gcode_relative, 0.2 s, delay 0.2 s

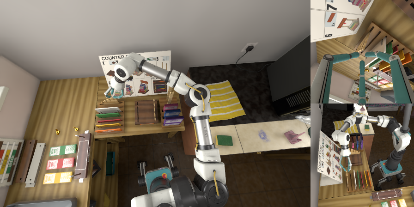R 690 177 163, 5 48 -87, -100 9 -1, 19, tips 0 -16 200, 14 8 199, -13 8 199. Camera 289 -17 890, 36 -8 -93, -23 -97 0

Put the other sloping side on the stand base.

G91 G1 X0.2 Y0.4 Z-0.5 A0.0 B0.0 C0.0 S18.7
